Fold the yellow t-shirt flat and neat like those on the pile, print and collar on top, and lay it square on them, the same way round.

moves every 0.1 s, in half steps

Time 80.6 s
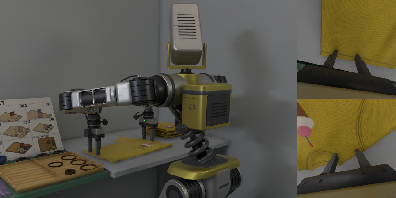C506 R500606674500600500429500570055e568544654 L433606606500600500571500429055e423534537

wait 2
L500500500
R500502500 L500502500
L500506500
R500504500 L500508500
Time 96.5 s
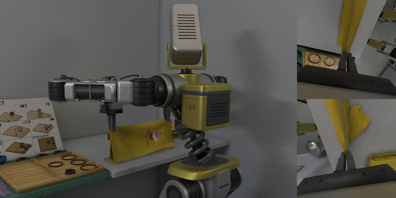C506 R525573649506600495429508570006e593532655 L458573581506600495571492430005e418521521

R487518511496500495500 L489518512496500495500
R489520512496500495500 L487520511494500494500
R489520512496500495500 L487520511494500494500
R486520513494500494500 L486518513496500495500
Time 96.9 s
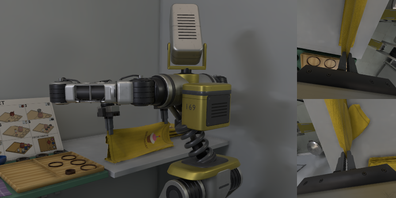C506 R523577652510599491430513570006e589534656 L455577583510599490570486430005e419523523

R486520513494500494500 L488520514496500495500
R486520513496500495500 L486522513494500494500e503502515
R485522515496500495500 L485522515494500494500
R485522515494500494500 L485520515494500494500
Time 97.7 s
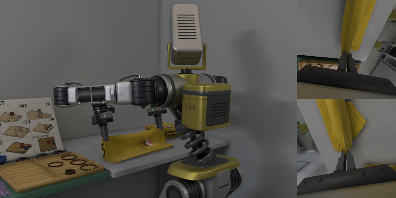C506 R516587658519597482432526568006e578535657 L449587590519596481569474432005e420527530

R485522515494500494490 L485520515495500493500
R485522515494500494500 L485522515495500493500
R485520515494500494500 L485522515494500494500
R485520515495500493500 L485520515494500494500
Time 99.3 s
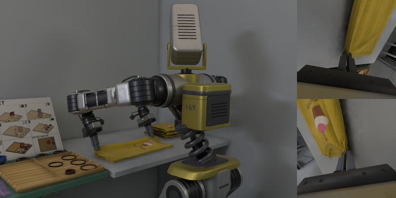C506 R505601669531590469436544563005e550540650 L438601601531590469564456437005e428536547

R491508509 L492508507
R492506507 L492508507
R494506506 L494506508
R497504505
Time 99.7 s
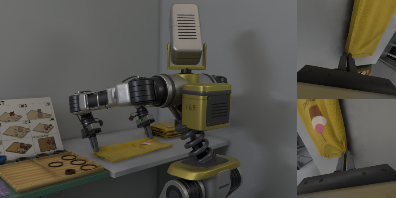C506 R504603671531590469436544563005e545540648 L437603602531590469564456437005e430537549

hold
hold
L498500499498500499500
hold
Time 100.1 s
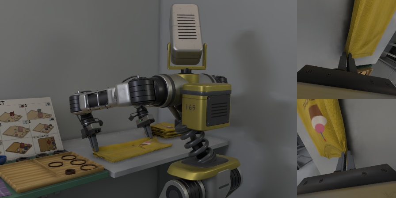C506 R504603671531590469436544563005e545540648 L436603602531590469564456437005e430537550

L500500500
hold
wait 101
R500498500500500500510 L500496500500500500510
R500494500500500500517 L500494500500500500517
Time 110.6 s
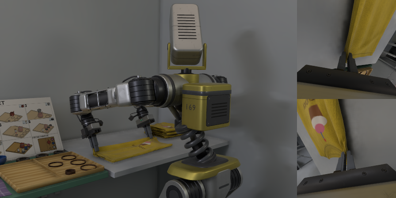C506 R504603671531590469436544563005e545540648 L436603602531590469564456437015e430537550

R498492499 L499492502
R497492501 L499494502
L499496502502500501500
R498496504503500504500 L497496501504500502500
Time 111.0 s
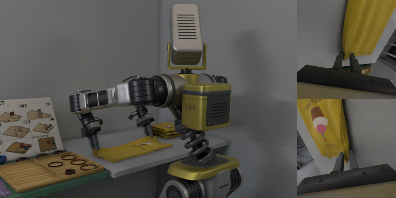C506 R503601671531590469436544563022e545539648 L436601602531590469564456437022e430537550

R494498506506500506500 L493496505506500506500
R491498509509500509500 L490498511509500509500
R487496511512500511500 L488496514511500513500
R488492514512500511503 L486492513511500513503
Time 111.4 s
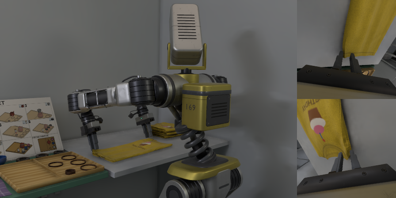C506 R501601673525594475433535566022e549539650 L434601604525593475566464434022e428535548

R488484514513500514500 L486484513514500512500e488480485
R489478512513500514505 L489478512514500512506
R492468507513500514500 L494470506513500514500
R496466503511500513500 L496466503511500513500
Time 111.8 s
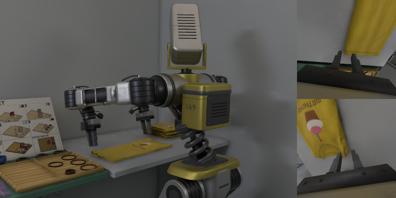C506 R499596675516598485430522568030e555536653 L432596607516597484569478431030e426531544

R500476500507500508500 L497476501508500506500
hold
L500500500500500500500
hold
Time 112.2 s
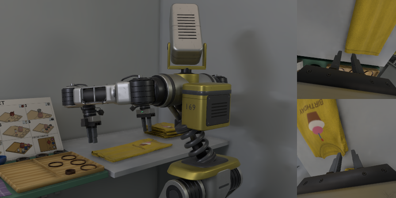C506 R499593675512599488430517569030e559535654 L432593607513598488570482431030e424529542

R501500498500502500500 L502500501500502500503
R501496489501508498500 L504496505500508500500
R504492480501514498503e513494505 L508492511500514500500
R506488472502518501500e523492508 L509488516502518501500
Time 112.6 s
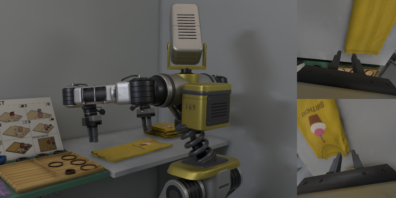C506 R499592673512599488434517573033e560535654 L433592608512598487566483427033e425529543

R505486469502520501500 L511488517503520499503
R505488464503522499500 L513486518504522500500
R506488463503524499505 L515486519504524500500
R504486462502526501500 L518484521503526499500
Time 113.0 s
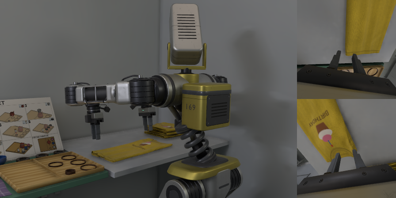C506 R500589665510599488447515583038e565535656 L435589612510599488553485416036e427528547

R505486460502528501503 L517484523503528499505
R503486456503530499500 L519486524504530500500
R503486456504532500500 L519488524504532500503
R501486455504534500500 L524488524504532500500e513486523
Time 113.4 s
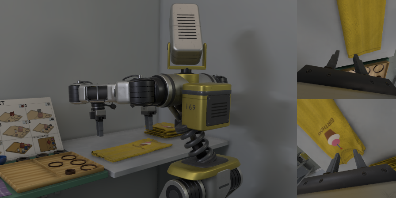C506 R501586656507599489467512594041e569535656 L440586617507599489532487406044e429527551

R503488456503534499506 L525486525504534500503
R501488455503536499500 L525486525504536500500
R499490454504536500503 L526490523504536500503
R498490456504536500500 L528492524504536500500
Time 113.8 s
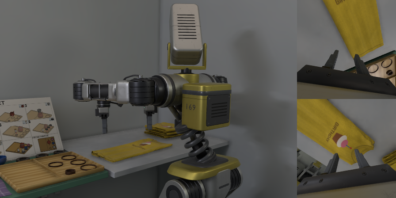C506 R502583647504600491493509599050e571536656 L445583622505599490507490401050e432524556

R498492456503536499503 L531492523504536500504
R496494457503538499500 L531492523504536500500
R493494458504538500503 L530494520506536501503
R494496460504536500500e491498500 L532496521506536501500
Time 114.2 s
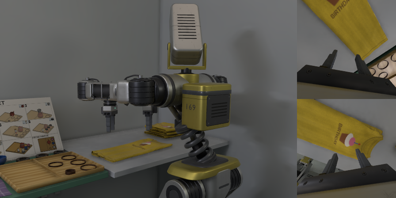C506 R501582637502600494521506598056e569536656 L452582627502600493479493402057e436524561

R493498462504536500503 L533498520504536500503
R492498464504536500500 L533498520504534500500
R491500466503534499503 L532500517504534500500
R489502469502534501500 L533502515504534500500
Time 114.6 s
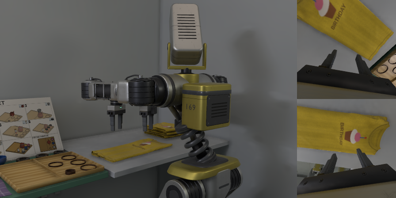C506 R499581629501600496545503589062e566537655 L459581631500600496454497411060e439524564

R490504472504532502500 L531504514503532499505e515498515
R490504472504530500500 L531504514503530499500e515494515
R489504474503528499505 L529504513504528500500
R490504477502524501500 L528504510504522500500
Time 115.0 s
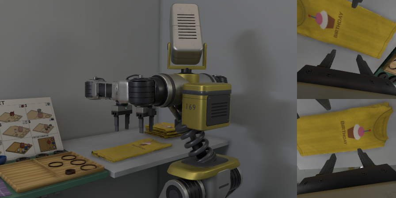C506 R497582623500600499565500576067e561538654 L466582634500600499435499424065e442524567

R489504478502516501500 L527504510503514499504
R490506481 L525506509501508498500
R491506484500502500503 L523506508
R491506486 L521506507
